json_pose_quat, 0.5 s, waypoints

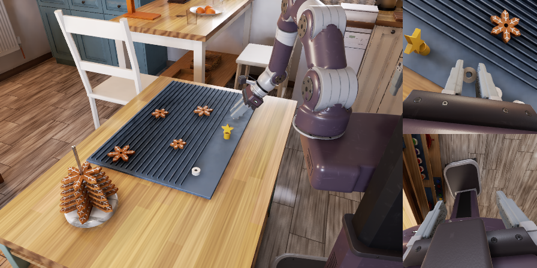R 257 -112 274, 0 0 -100, 0 -100 0, 94. L 404 409 57, -7 61 -79, 99 13 2, 26. Base. Camera -619 405 693, 80 11 -59, 14 -99 1
{"right": {"position": [0.257, -0.112, 0.274], "rotation": [0.000, 1.000, 0.000, -0.001], "gripper": 0.094}, "left": {"position": [0.404, 0.409, 0.057], "rotation": [0.240, -0.621, -0.713, -0.220], "gripper": 0.026}, "base": [0.000, 0.000, 0.000]}

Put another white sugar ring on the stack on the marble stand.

{"right": {"position": [0.257, -0.111, 0.274]}, "left": {"position": [0.318, 0.477, 0.112], "rotation": [0.255, -0.580, -0.746, -0.205], "gripper": 0.022}}
